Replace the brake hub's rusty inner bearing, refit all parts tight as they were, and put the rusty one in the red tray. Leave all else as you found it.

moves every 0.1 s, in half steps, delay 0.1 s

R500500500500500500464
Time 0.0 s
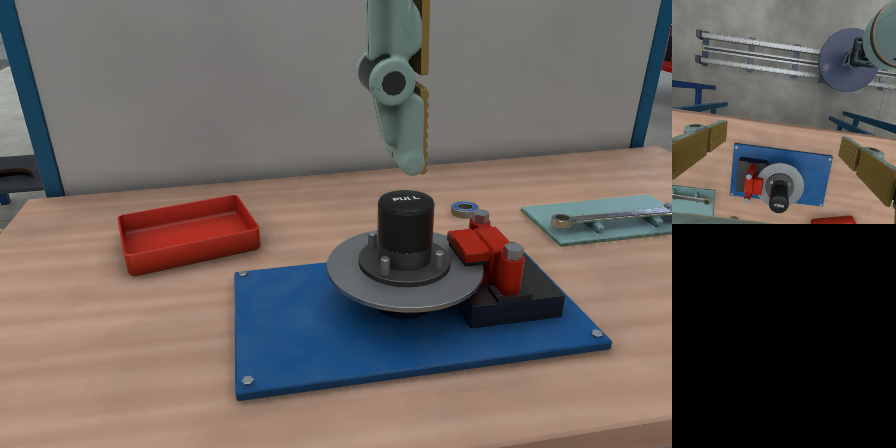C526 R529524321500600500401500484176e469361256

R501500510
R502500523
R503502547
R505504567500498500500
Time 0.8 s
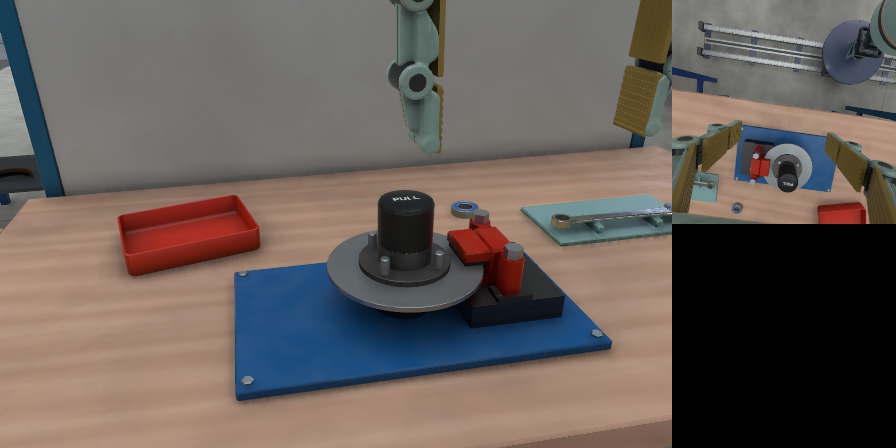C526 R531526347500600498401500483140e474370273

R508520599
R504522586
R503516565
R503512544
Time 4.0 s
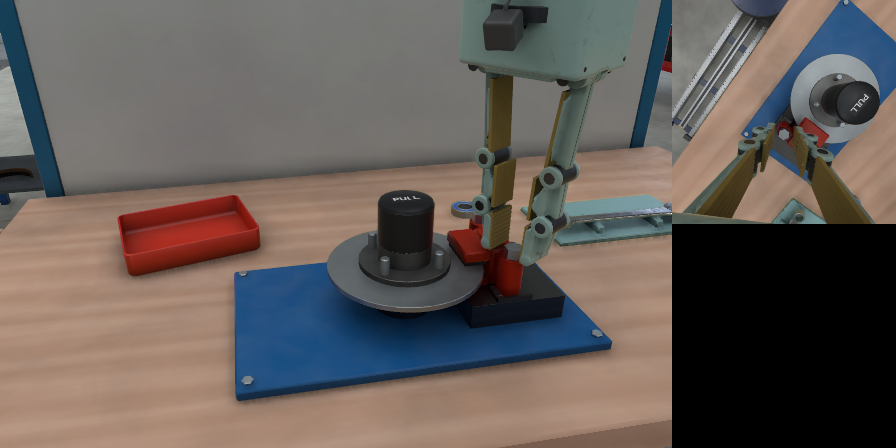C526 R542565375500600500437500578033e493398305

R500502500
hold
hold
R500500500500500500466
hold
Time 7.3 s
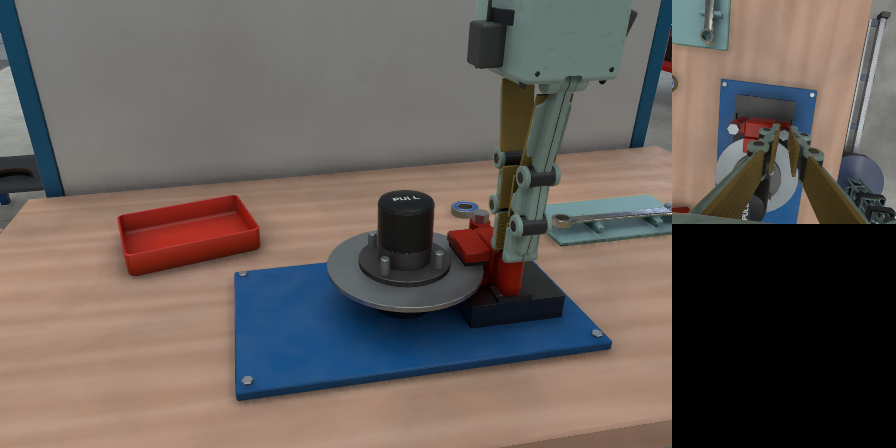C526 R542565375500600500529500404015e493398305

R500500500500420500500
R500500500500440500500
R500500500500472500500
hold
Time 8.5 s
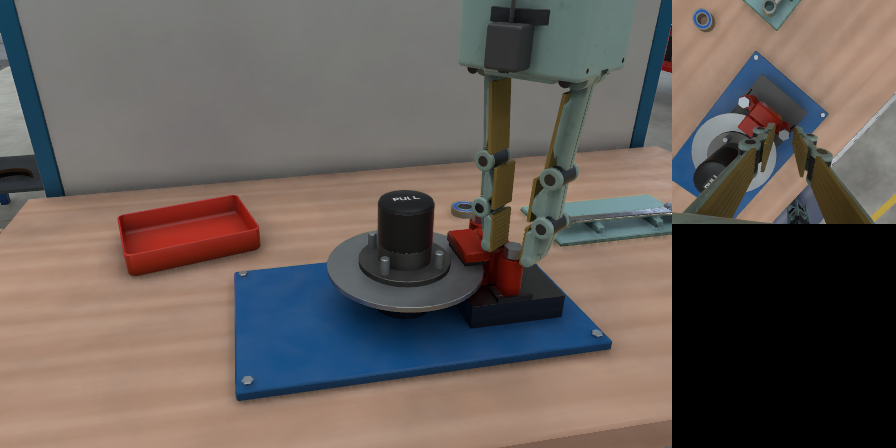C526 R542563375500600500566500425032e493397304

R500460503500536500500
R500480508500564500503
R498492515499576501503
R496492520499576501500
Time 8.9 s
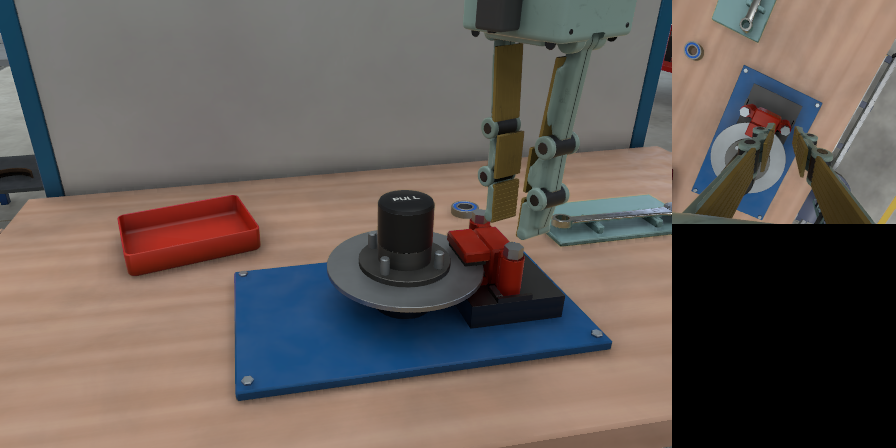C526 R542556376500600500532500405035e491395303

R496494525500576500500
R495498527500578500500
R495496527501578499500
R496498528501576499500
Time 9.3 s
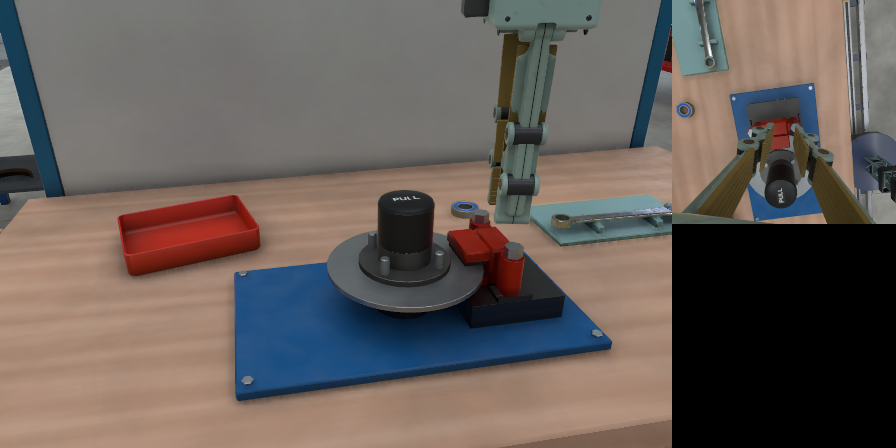C526 R541555382500600500474500403035e490396306

R495498530501576501500
R496500531501576501500
R496502528500576500500
R495502527501576499500
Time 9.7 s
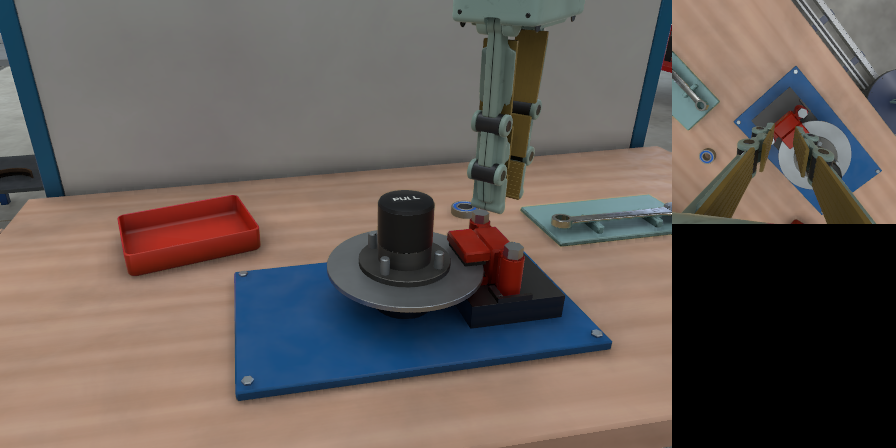C526 R540555388500600500426499433035e490399309

R495504524501578499500
R498504521500578500500
R499504520500576500500
R497506517500576500500
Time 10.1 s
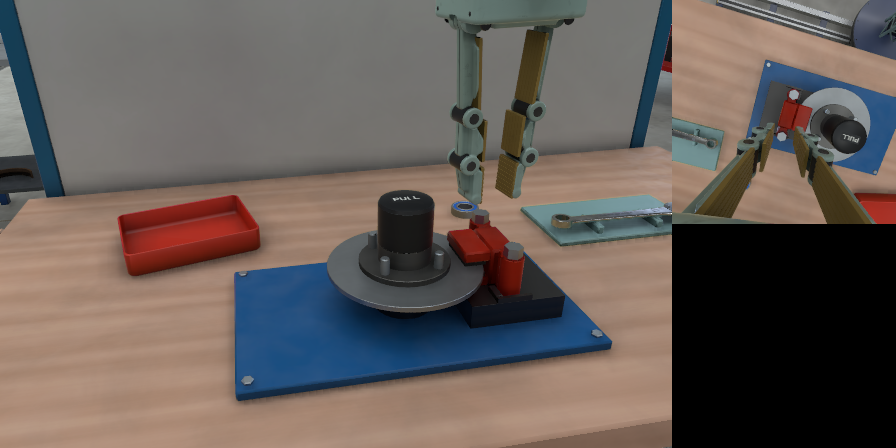C526 R539556393500600499401500485035e489402312

R495504513501576499500
R498506513501576499500
R500508508503576500500
R500508506501578501500
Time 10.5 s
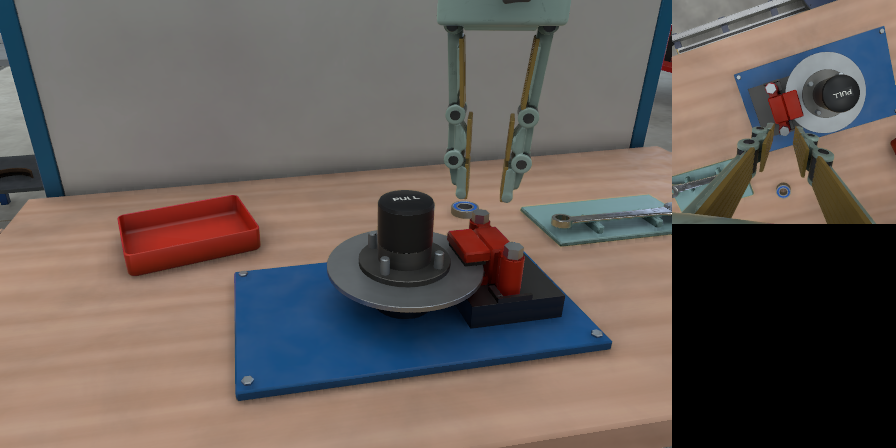C526 R539557395500600500409500541035e489403314

R499506501500578500500
R499504501500570500500
R500502500500540500500
hold
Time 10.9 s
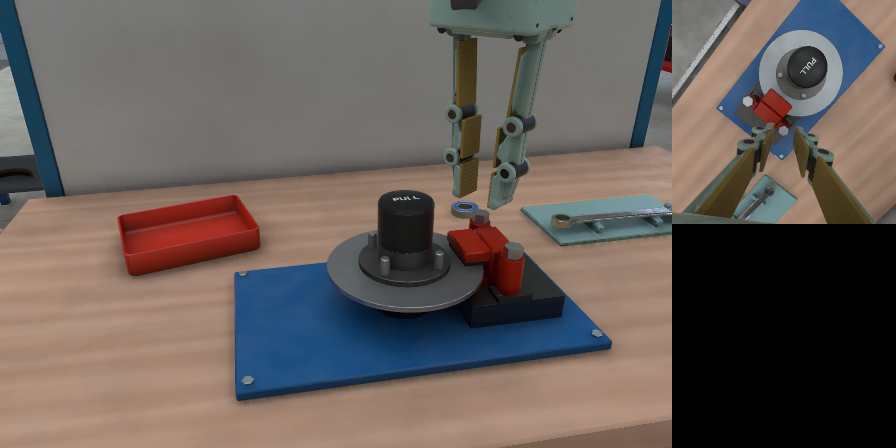C526 R539558396500600500438500578035e489404314

R500500500500500500500
hold
hold
R500512500
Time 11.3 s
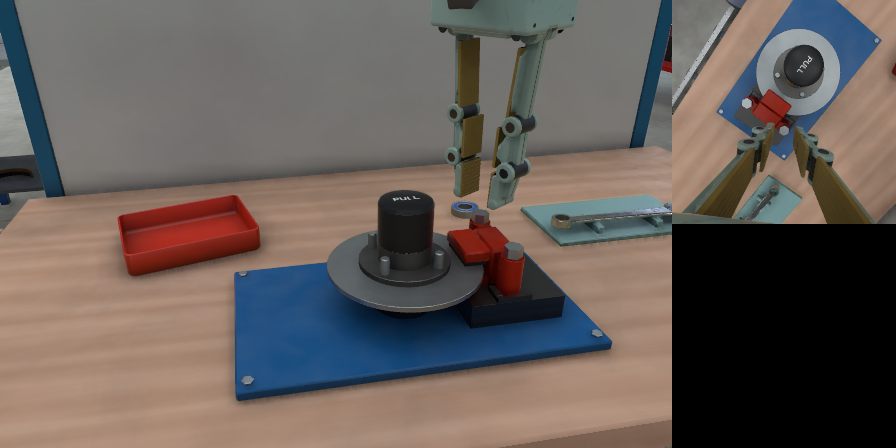C526 R539558396500600500438500578035e489404314

R500522500500498500500
R500528500
R500522500
R500516500
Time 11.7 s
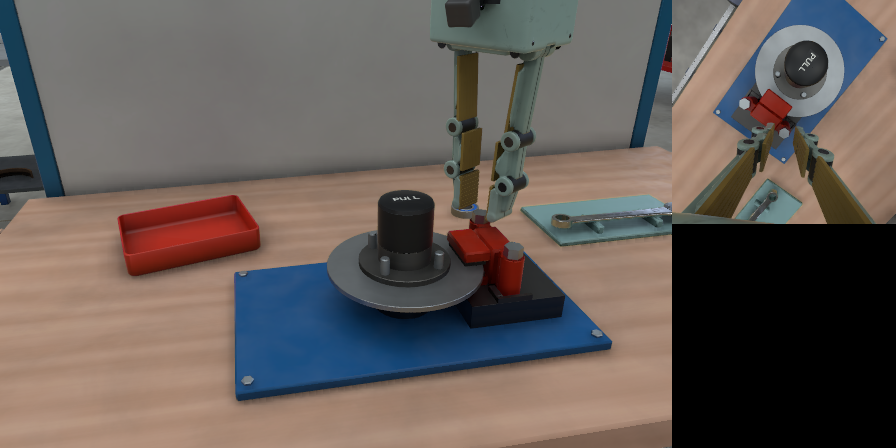C526 R539563396500600500437500578035e490406316

R500512500
R500506500
hold
hold
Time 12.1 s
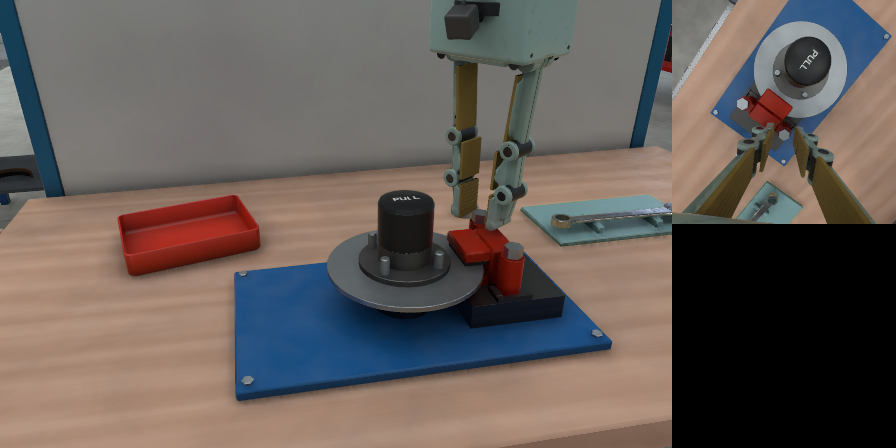C526 R539565396500600500437500578035e491407316

R500500500500500500465
hold
hold
hold
hold
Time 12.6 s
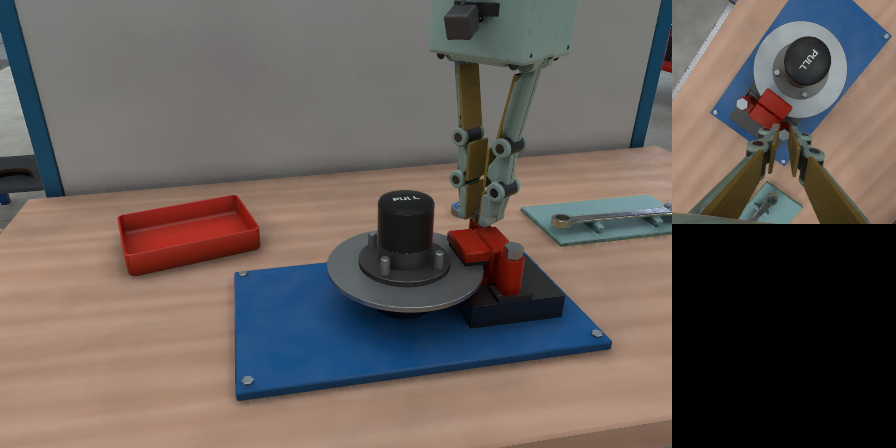C526 R539565396500600500437500578016e491407316

hold
hold
hold
R500500500500498500500
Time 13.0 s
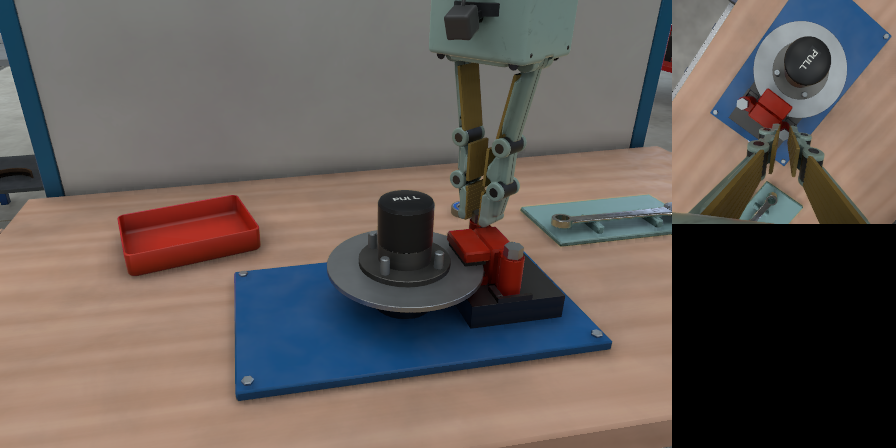C526 R539565396500600500437500578015e491407316

R500500500500488500500
R500500500500476500500
R500500500500460500500
R500500500500446500500
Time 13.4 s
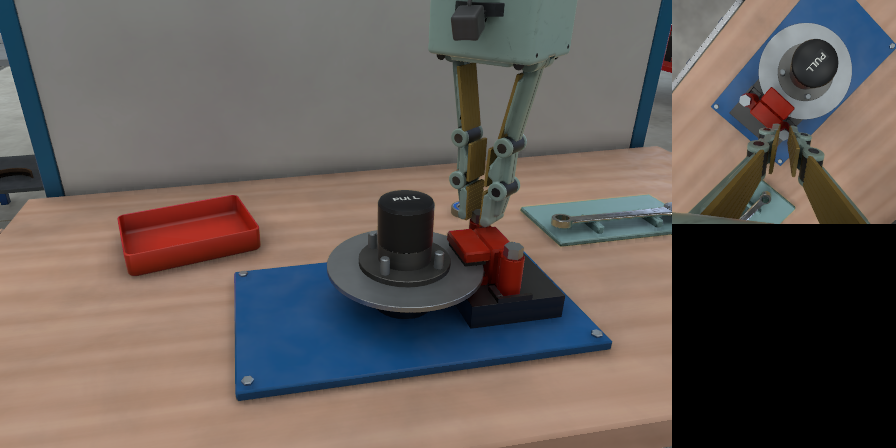C526 R539565396500600500425500566015e491407316

R500500500500434500500
R500500500500426500500
R500500500500420500500
R500500500500418500500
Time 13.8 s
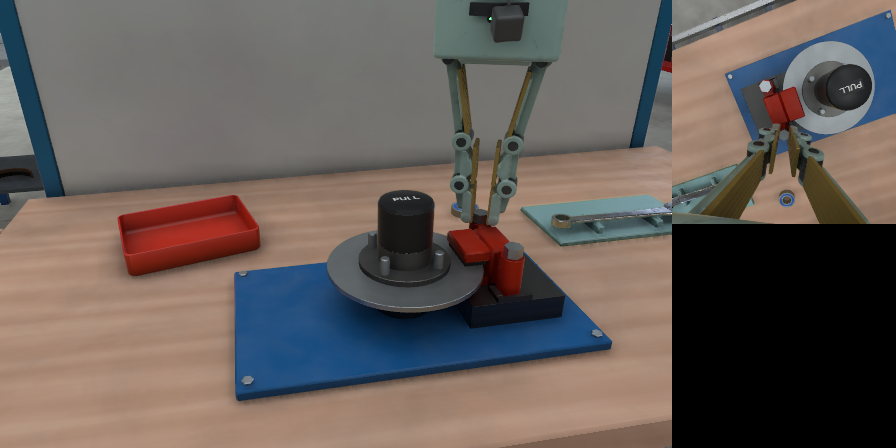C526 R539565396500600500402500517015e491407316

R500500500500420500500
R500500500500420500500
R500500500500420500500
R500500500500418500500
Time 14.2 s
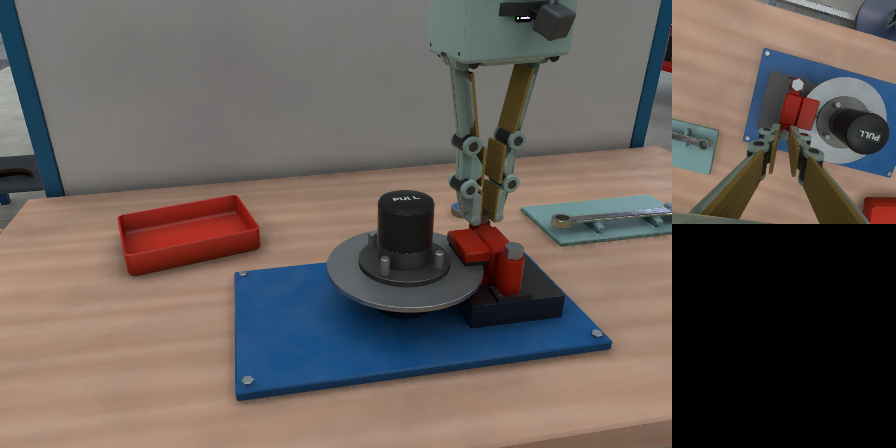C526 R539565396500600500409500458015e491407316

R500500500500418500500
R500500500500420500500
R500500500500420500500
R500500500500418500500
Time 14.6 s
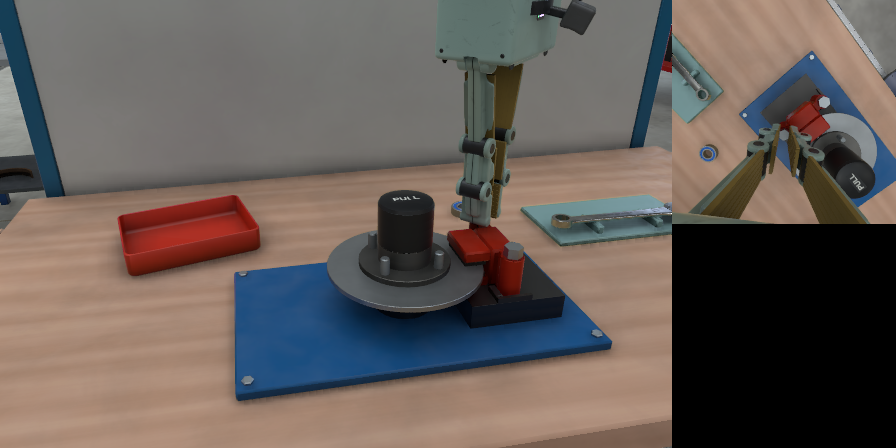C526 R538565396500600500450500414015e491407316

R500500500500418500500
R500500500500420500500
R500500500500420500500
R500500500500418500500
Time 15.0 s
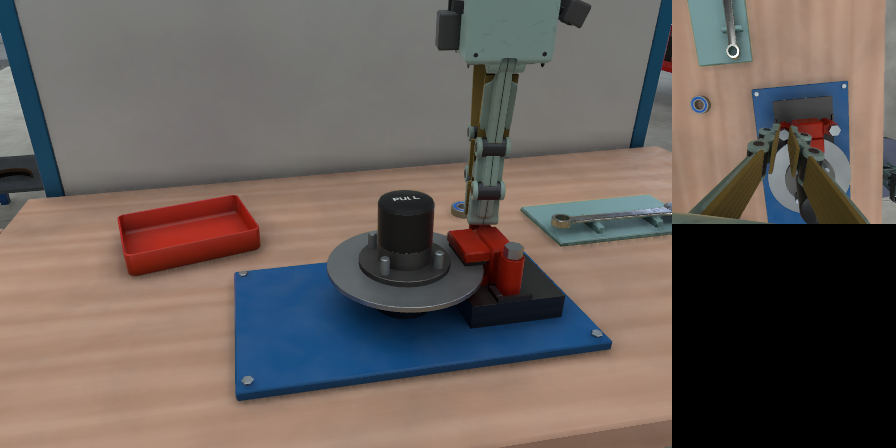C526 R538565396500600500508500400015e491407316

R500500500500418500500
R500500500500420500500
R500500500500422500500
R500500500500446500500
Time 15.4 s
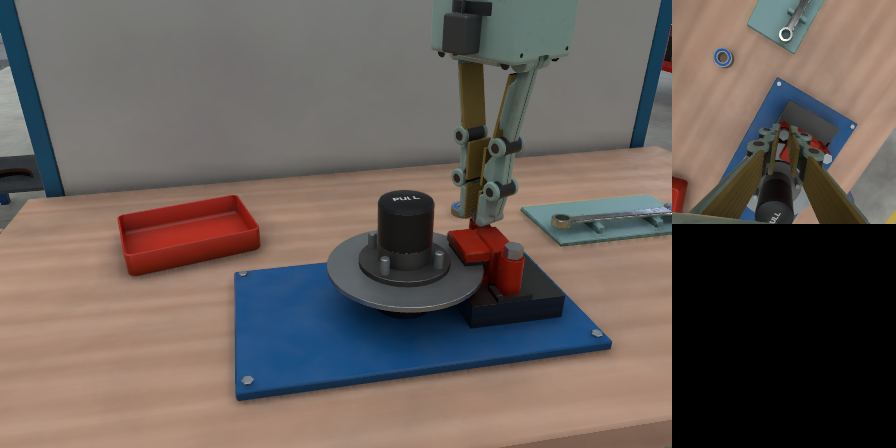C526 R538565396500600500564500423015e491407316

R500500500500478500500
hold
hold
R500500500500500500513
hold
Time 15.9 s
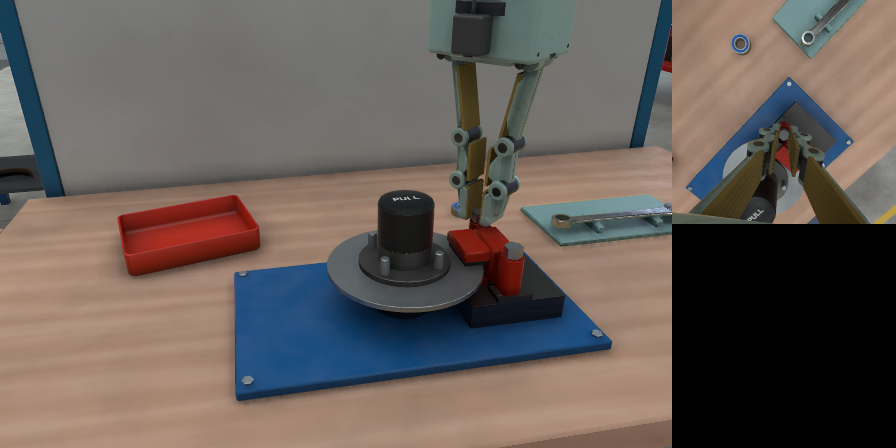C526 R538565396500600500571500429015e491407316

hold
hold
R500500500500514500500
R500500500500546500500
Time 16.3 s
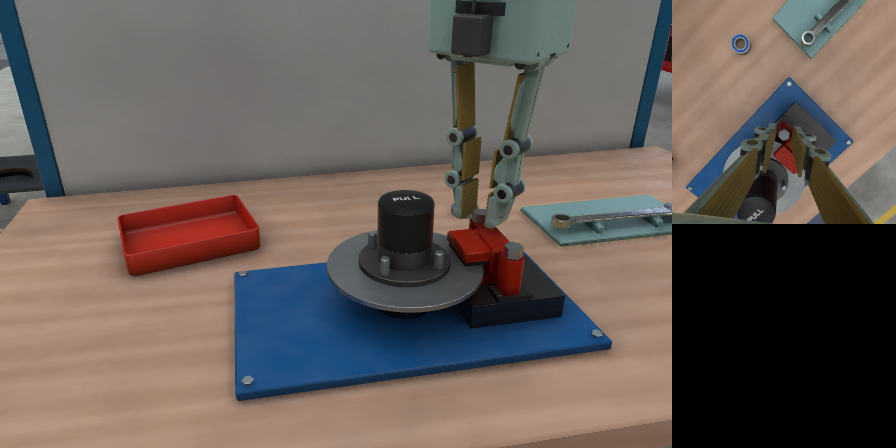C526 R538565396500600500570500429028e491407316

R500500500500572500500
R500500500500580500500
R500500500500582500500
R500500500500582500500
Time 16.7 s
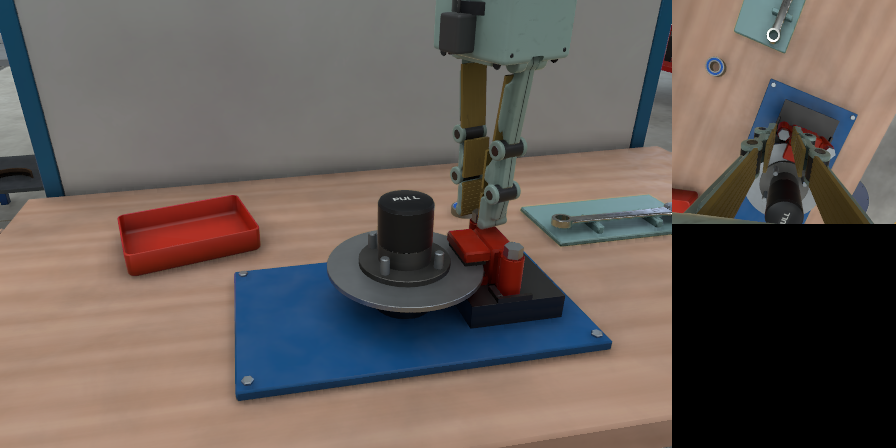C526 R539565396500600500526500403028e491407316

R500500500500582500500
R500500500500582500500
R500500500500582500500
R500500500500582500500
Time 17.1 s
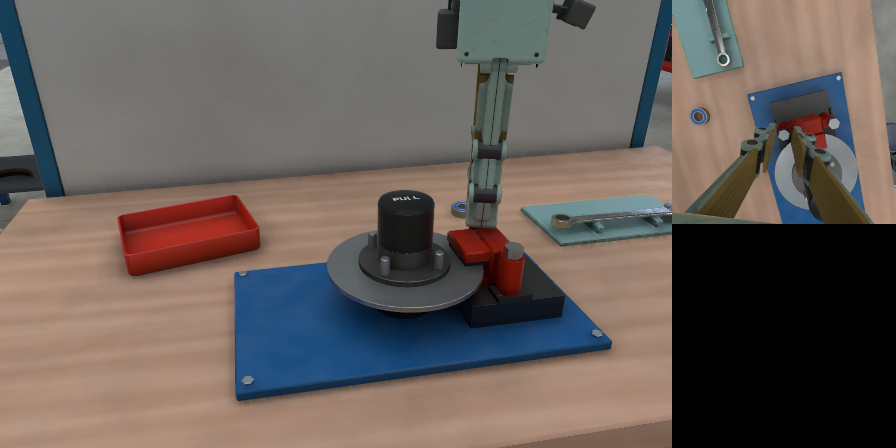C526 R539565396500600500465500406028e491407316

R500500500500582500500
R500500500500582500500
R500500500500582500500
R500500500500582500500
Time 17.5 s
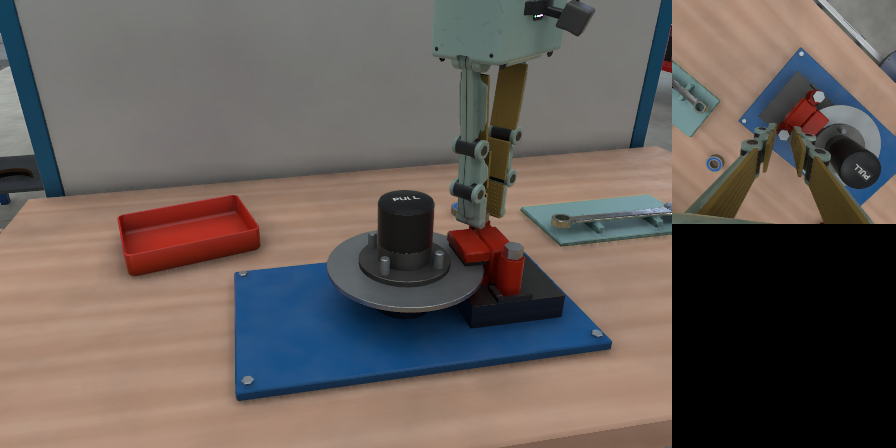C526 R539565396500600500417500445028e491407316

R500500500500582500500
R500500500500582500500
R500500500500582500500
R500500500500582500500
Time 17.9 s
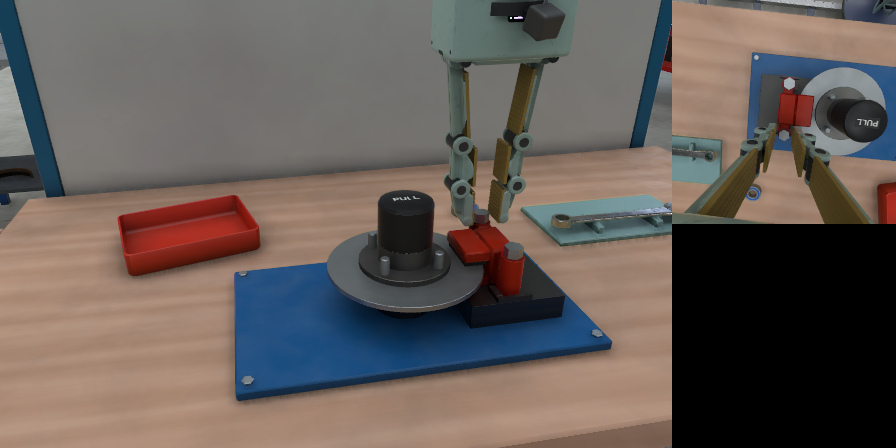C526 R539565396500600500400500503028e491407316

R500500500500582500500
R500500500500582500500
R500500500500582500500
R500500500500582500500
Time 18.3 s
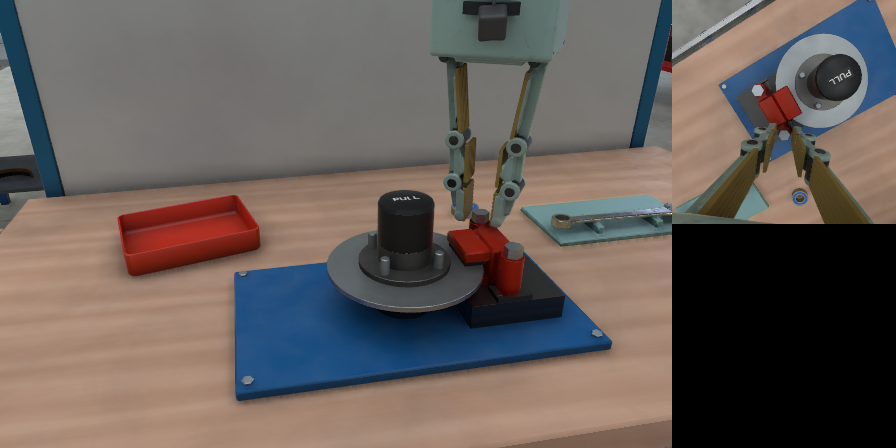C526 R539564396500600500421500561028e490407316

R500500500500582500500
R500500500500582500500
R500500500500582500500
R500500500500582500500
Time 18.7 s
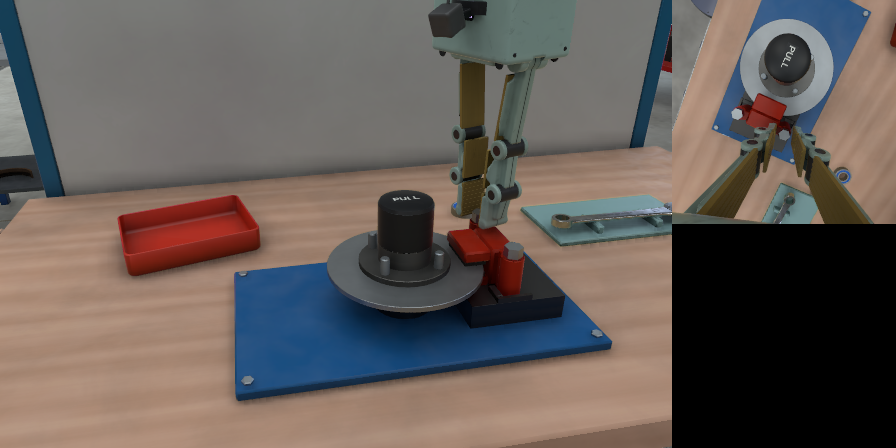C526 R539564396500600500471500596028e491407316

R500500500500582500500
R500500500500582500500
R500500500500582500500
R500500500500582500500
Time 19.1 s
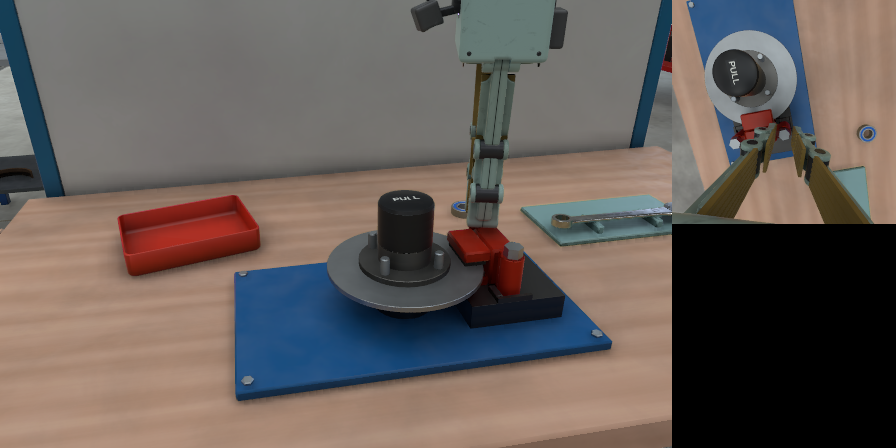C526 R539564396500600500531500595028e491407317

R500500500500582500500
R500500500500582500500
R500500500500582500500
R500500500500582500500
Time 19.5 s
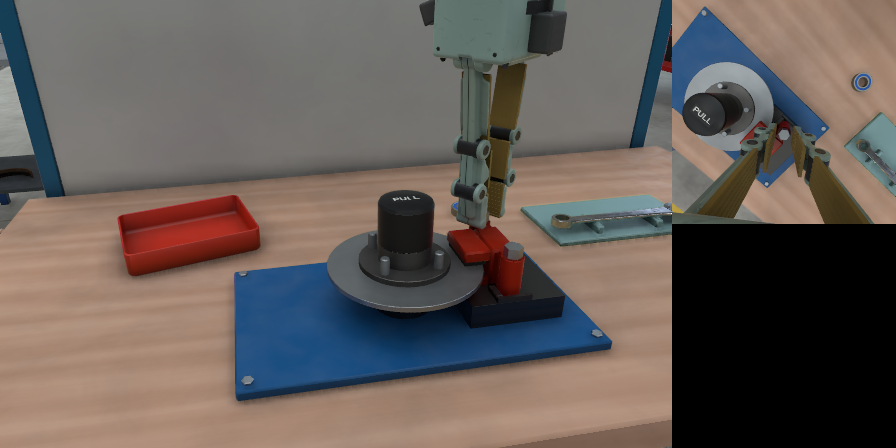C526 R539565396500600499581500559028e491407317

R500500500501564499500
R500500500501532499500
hold
hold
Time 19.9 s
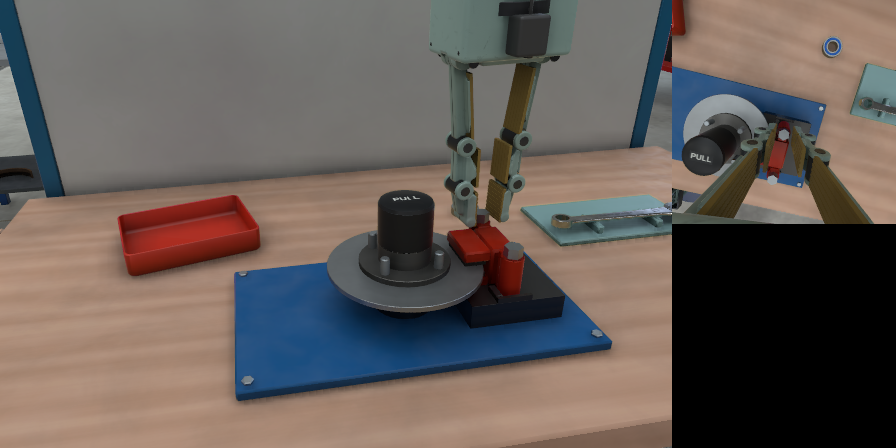C526 R539564396500600500597500525028e491407316

R500500500499498501472
hold
hold
hold
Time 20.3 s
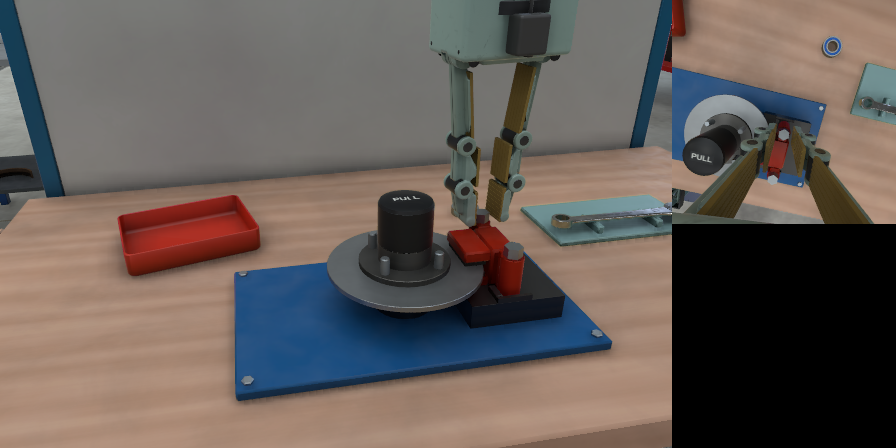C526 R539565396500600499597500526021e491407317

hold
hold
hold
hold
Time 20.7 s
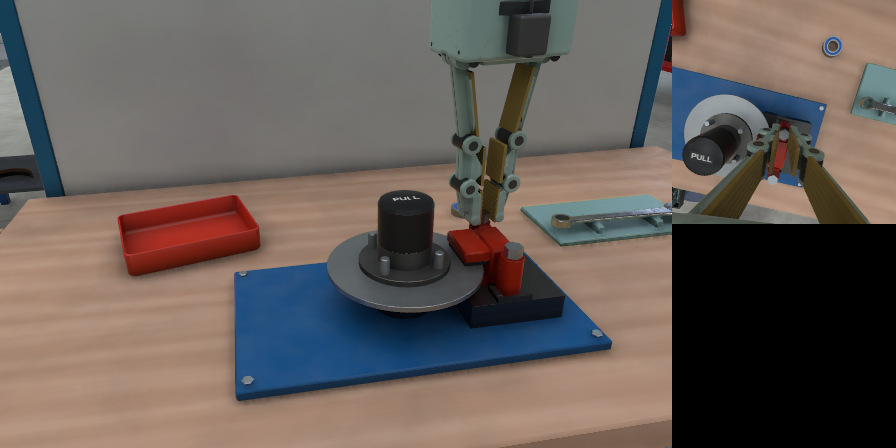C526 R539565396500600499597500526015e491407317

R500500500501494499500
R500500500501466499500
R500500500500434500500
R500500500500420500500
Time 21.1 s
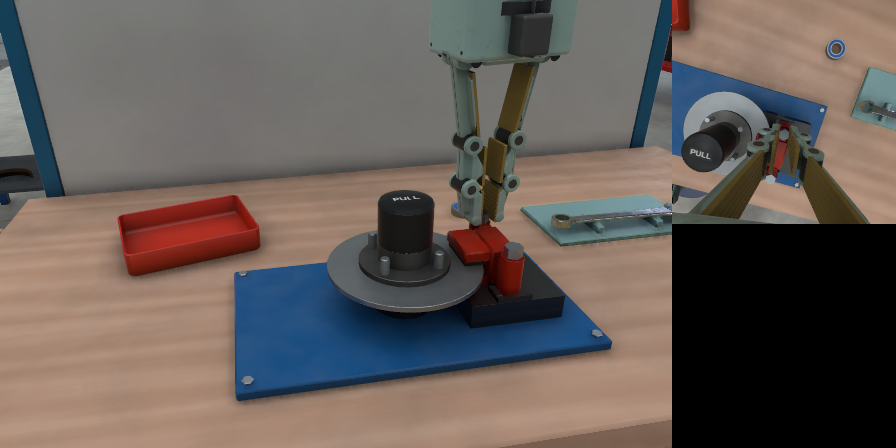C526 R539565396500600499591500542015e491407317

R500500500501418499500
R500500500500418500500
R500500500500418500500
R500500500500418500500
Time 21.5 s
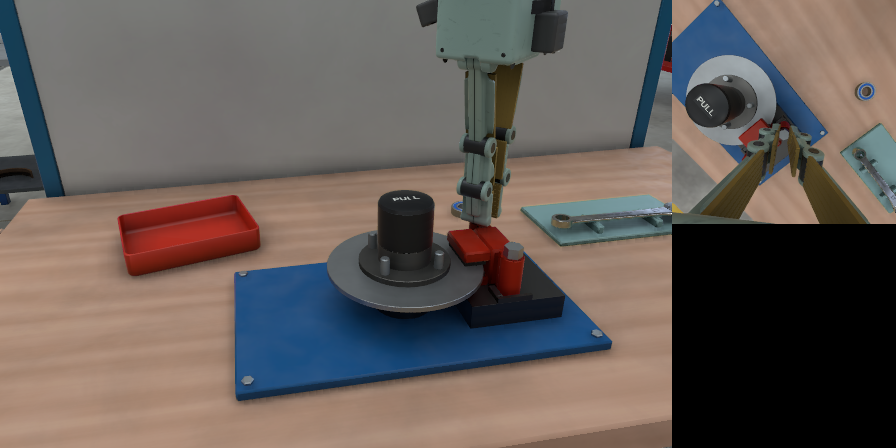C526 R539564396500600499549500587015e491407317

R500500500500418500500
R500500500500418500500
R500500500500418500500
R500500500501418501500
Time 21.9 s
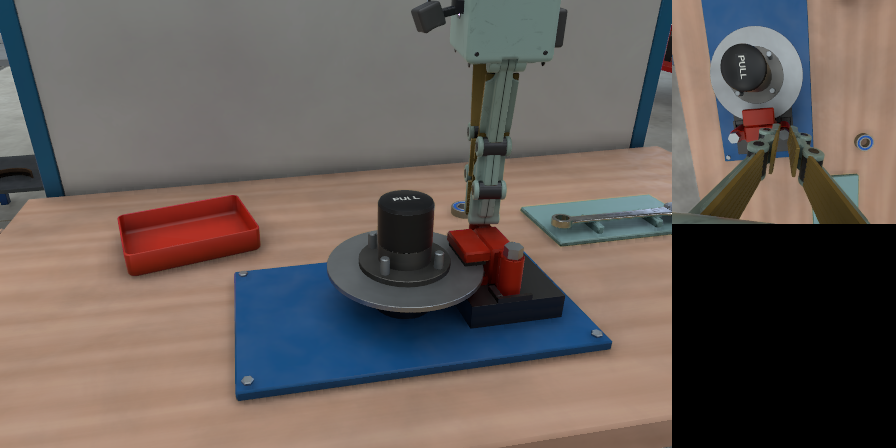C526 R539564396501600500490500599015e490407316

R500500500500418500500
R500500500500418500500
R499500499501418501500
R500500500500418500500
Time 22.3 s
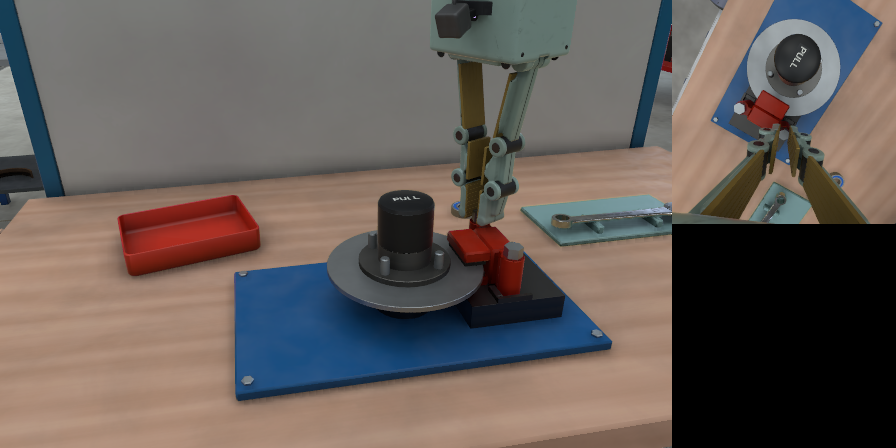C526 R539564396501600500434500575015e490407316

R499500499500418500500
R500500500500418500500
R500500500500416500500
R500500500500416500500
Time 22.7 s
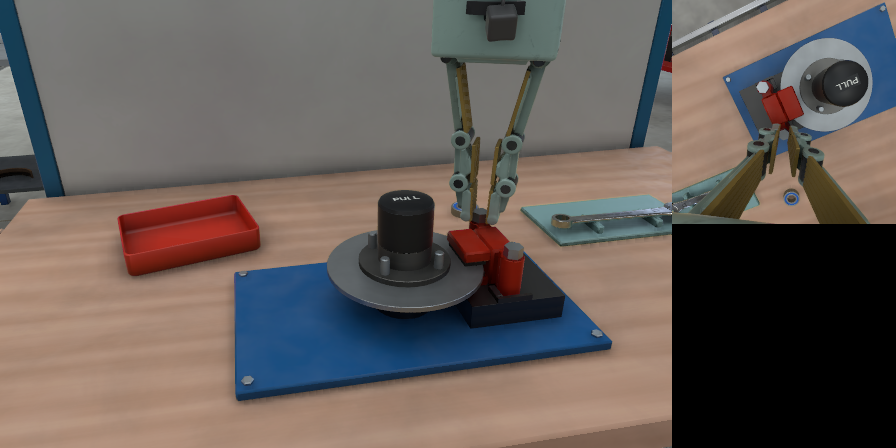C526 R539564396501600500403500523015e490406316

R500500500500418500500
R500500500500418500500
R501500499500418500500
R501500499500418500500
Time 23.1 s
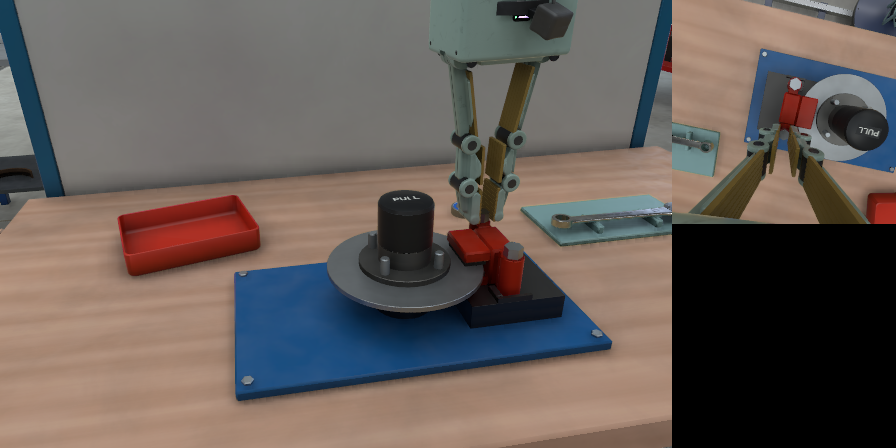C526 R538564396500600501408500461015e491406316

R500500500500418500500
R500500500500418500500
R500500500500418500500
R501500499500418500500
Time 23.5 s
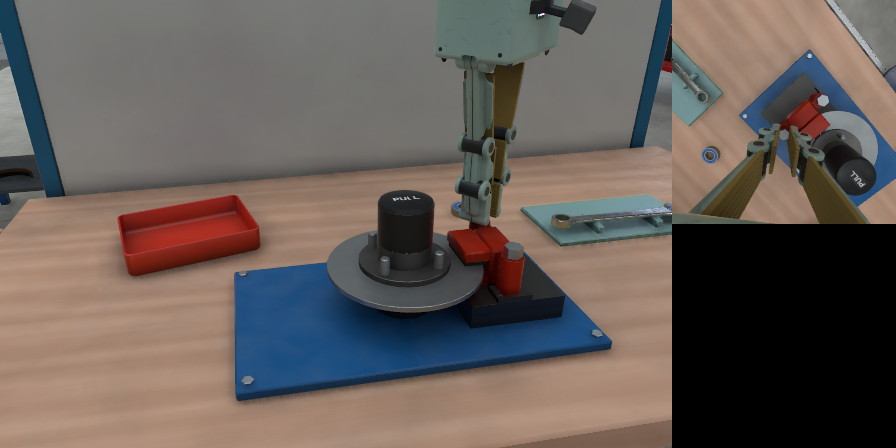C526 R538564396500600501447500415015e491406316

R501500499500418500500
R501500499500418500500
R500500500500418500500
R500500500499418499500
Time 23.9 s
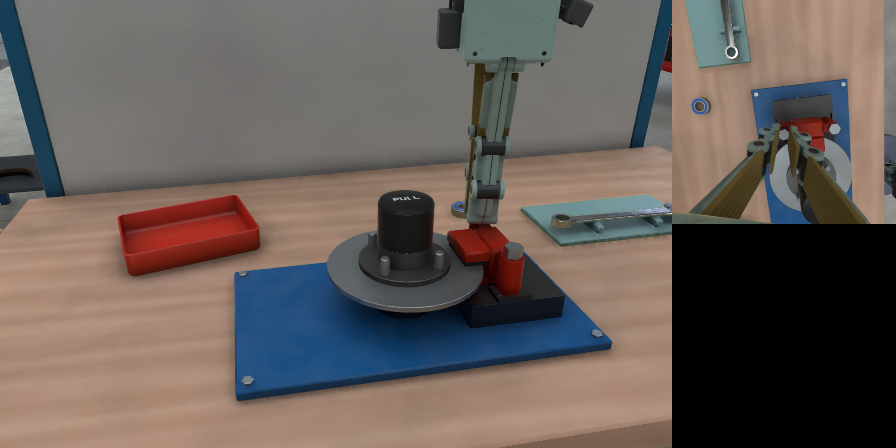C526 R538564396500600500506500400015e491407316

R500500500500418500500
R500500500500418500500
R501500501499428499500
R501500501500458500500
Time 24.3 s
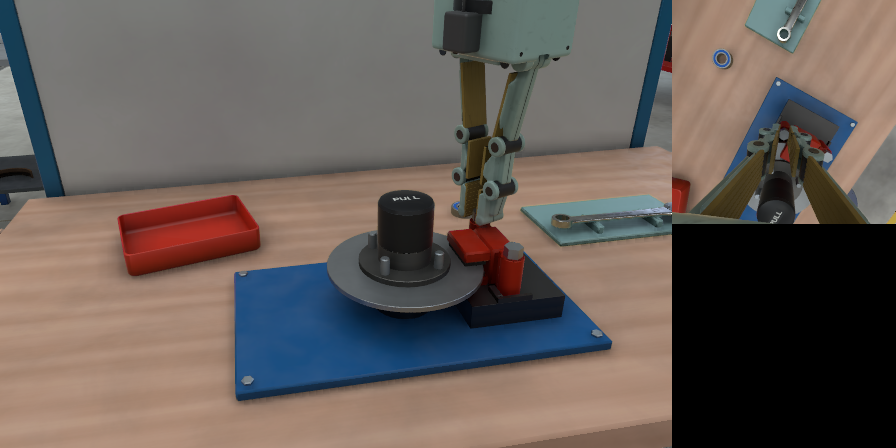C526 R538564396500600500562500422015e491407316

hold
hold
R500500500500500500513
hold
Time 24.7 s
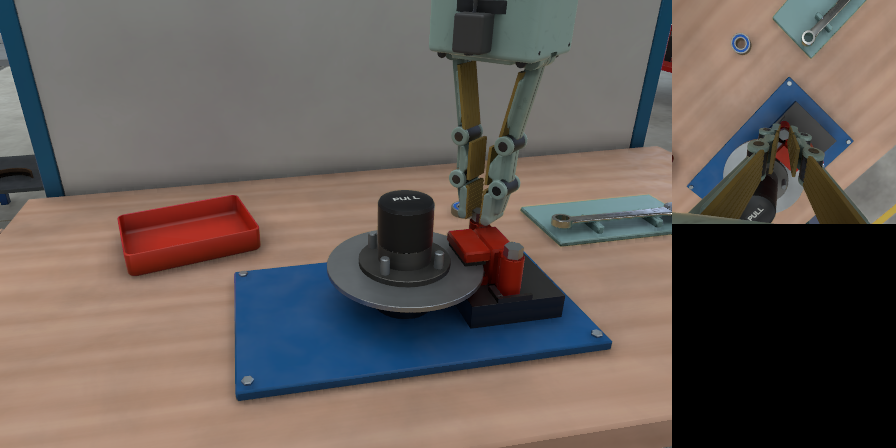C526 R538564396499600500571500430015e491407316

hold
hold
R500500500500502500500
R500500500500526500500
